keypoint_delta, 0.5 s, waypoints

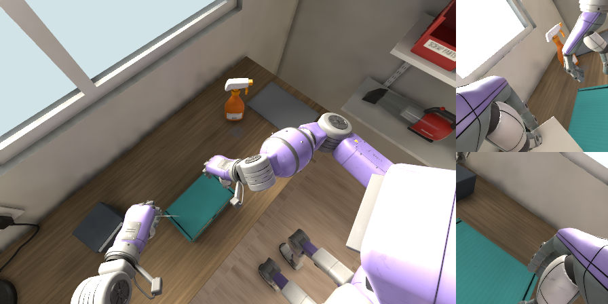R -25 648 184, -5 100 -7, -80 0 59, 44, tips 15 18 124, 21 76 125, 4 77 125, -12 77 121. L -186 584 65, 1 96 26, -5 26 -96, 0, tips 15 -40 123, 20 -50 125, 4 -50 124, -12 -48 121. Base. Camera 1577, 1 92 40, 100 -1 0

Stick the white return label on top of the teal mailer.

R500500500496500502503500497t500500500i501500501m500500500r500501501 L533506522523497510536494506t501484494i500513494m500506497r500501500
